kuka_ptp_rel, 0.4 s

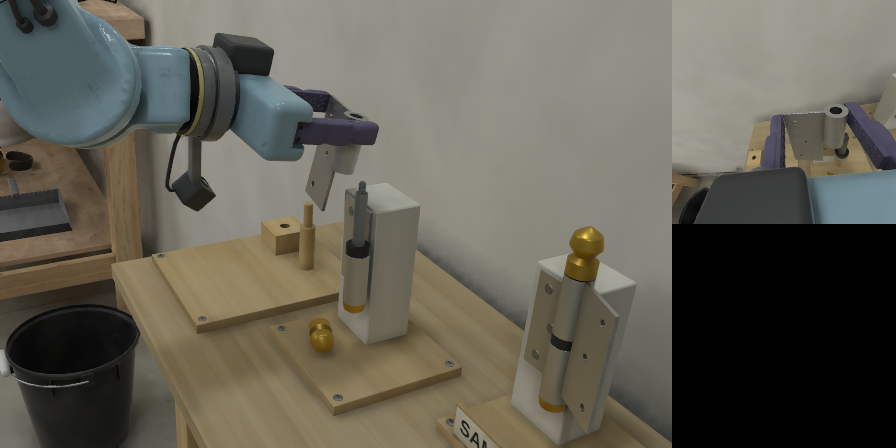R joints 6 19 3 134 7 -62 25, 600 -3 205, 98 9 -18, 7 -99 -9, 59. Torso joints 460. Camera 332 -520 371, 44 79 -43, 88 -47 5

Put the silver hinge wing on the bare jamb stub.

PTP_REL {A1 1.56, A2 4.15, A3 -0.15, A4 0.96, A5 4.44, A6 -16.99, A7 0.99}
GRIP(49.4)
